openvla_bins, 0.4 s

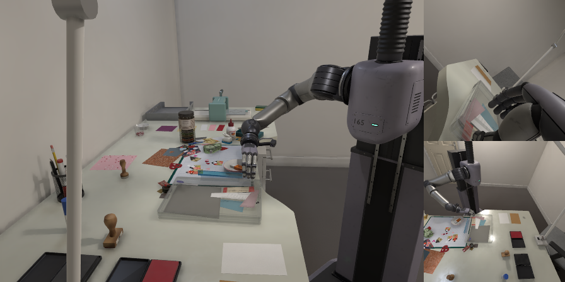R 131 112 976, -5 99 -16, -16 -16 -97, 38, tips 13 14 104, 18 65 105, 3 65 105, -10 66 102. Camera 487, -4 -94 -34

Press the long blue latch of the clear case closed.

128 126 129 128 128 128 127 128 127 128 128 128 128 128 128 128 128 128 128
